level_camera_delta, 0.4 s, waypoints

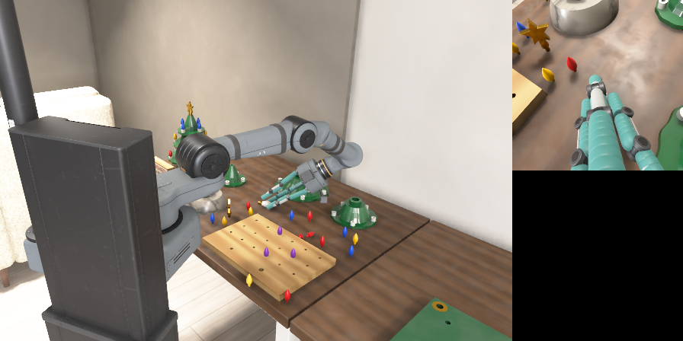R 51 640 1179, -82 57 3, -25 -41 88, 25. Base. Camera 664, 1 41 91, 100 -1 0

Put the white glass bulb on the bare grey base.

R493459513511496491496 B500500500
